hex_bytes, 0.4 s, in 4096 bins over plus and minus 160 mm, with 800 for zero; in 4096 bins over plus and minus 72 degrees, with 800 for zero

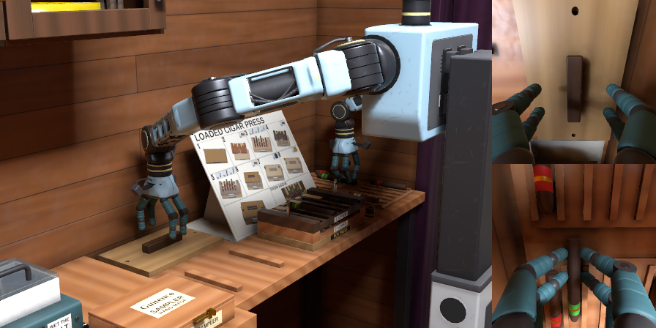R 321 595 2117, 6 100 -4, -60 1 -80, 15, tips 19 -16 131, 19 16 131, -19 16 131, -19 -16 131. L -208 559 1554, 0 100 -1, -80 0 60, 85, tips 19 51 131, 19 -51 131, -19 -50 131, -19 51 131. Base. Camera 617, 0 25 97, 100 1 0

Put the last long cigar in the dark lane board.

888804800800800800DD38008008008008008008007F780D8008008008008008008008008003BE800800800800800800800800800800800800800800800
